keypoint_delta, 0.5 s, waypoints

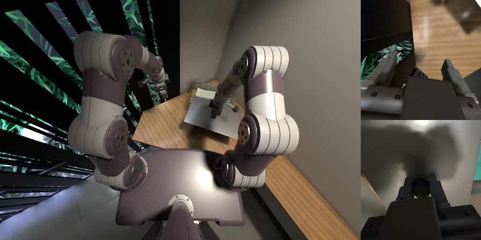R 201 697 394, 0 100 1, 35 -1 94, 33. L -96 587 493, 5 96 26, 24 24 -94, 88. Base. Head 0 63. Camera 1661, 0 89 45, 100 0 0

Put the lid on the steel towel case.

R514514654505501510493500493 L500500500 B500500500
